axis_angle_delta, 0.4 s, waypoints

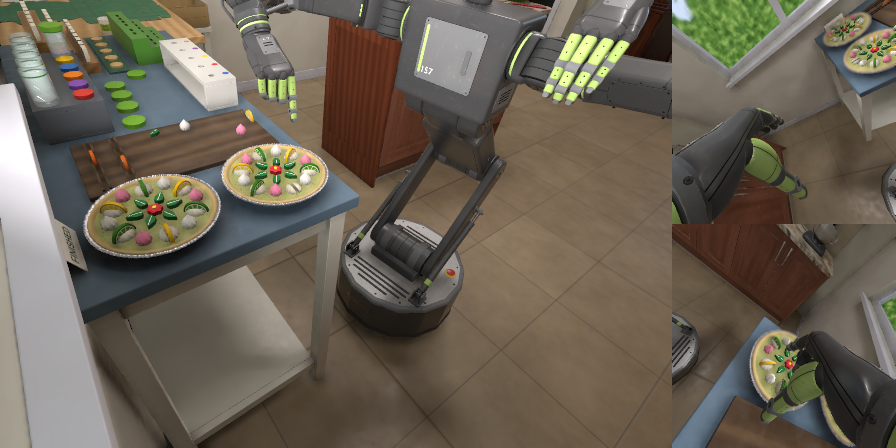R 507 -148 992, -1 -1 -100, 17 99 -1, 71, tips 15 -12 123, 15 104 124, 7 44 74, -10 40 66, -22 39 60. L 297 311 1144, 0 0 -100, -100 0 0, 96, tips 15 12 123, 21 -106 124, 4 -106 125, -13 -107 122, -28 -104 102. Base. Camera 981 429 1339, -57 -46 -68, -68 72 8

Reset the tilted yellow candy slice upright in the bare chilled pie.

right position: 0.0 -0.5 -0.1; rotation: 1.00 -0.05 -0.08 0.3; gripper: 7.1; thumb: 0.0 0.0 0.1; index: 0.0 0.1 0.0; middle: 0.0 0.0 0.0; ring: 0.0 0.1 -0.1; little: 0.1 0.1 0.0
left position: 0.0 -0.5 0.1; rotation: 1.00 -0.02 -0.04 0.2
base: 0.0 -0.2 0.0
